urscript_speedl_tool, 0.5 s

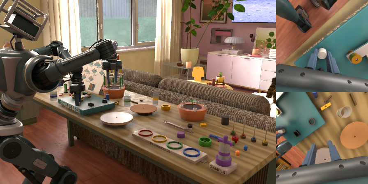R -153 375 1618, 0 100 0, 95 0 32, 33. L -357 506 1607, 1 100 0, 19 0 98, 24. Base. Camera 562, 0 26 96, 100 0 0

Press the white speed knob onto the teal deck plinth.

speedl(in_tool([0.000, 0.000, 0.000, 0.00, 0.00, 0.00]), a=5) # right
rq_move(178) # right
speedl(in_tool([0.000, 0.000, 0.000, 0.00, 0.00, 0.00]), a=5) # left
rq_move(173) # left
set_base([0.000, 0.000, 0.000])
